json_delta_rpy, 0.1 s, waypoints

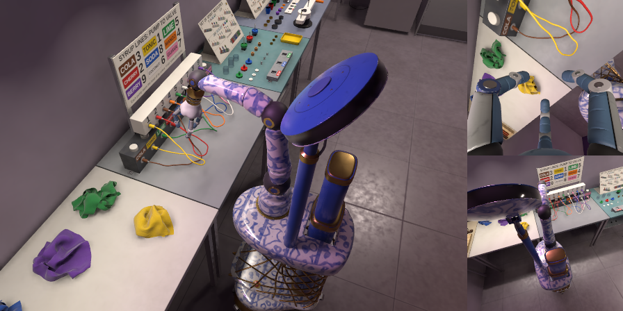R 478 -29 1176, 25 13 -96, -96 -8 -26, 61, tips 0 -37 146, 34 20 146, -34 20 147. Base. Camera -134 858 2169, 28 -61 -74, -92 -40 -1

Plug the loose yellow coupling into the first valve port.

{"arm": {"position": {"x": -53.1, "y": 29.5, "z": 10.8}, "rotation": {"roll": -5.9, "pitch": 2.2, "yaw": 3.3}, "grip": 0.62, "thumb": {"thumb_x": 0.0, "thumb_y": -15.0, "thumb_z": 0.0}, "index": {"index_x": 11.1, "index_y": 6.1, "index_z": -0.1}, "middle": {"middle_x": -10.9, "middle_y": 7.1, "middle_z": -0.1}}, "base": {"forward": 0.0, "left": -0.3, "turn_left": 0.0}}
